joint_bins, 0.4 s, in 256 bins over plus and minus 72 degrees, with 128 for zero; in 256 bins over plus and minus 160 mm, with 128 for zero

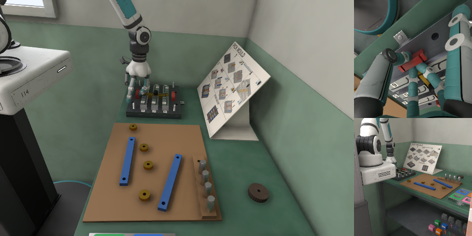R joints -45 33 116 3 34 35, 381 326 50, -5 -2 -100, 99 13 -5, 13, tips 0 -17 147, 95 -30 144, 7 11 146, -7 11 146, -90 -29 145. Torso joints 707. Base. Camera 601 -517 502, -3 83 -56, 99 9 8

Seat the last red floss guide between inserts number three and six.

128 128 128 128 128 128 35 128 125 127 129 127 127 131 131 128 125 131 128 125 127 126 128 128 128 128
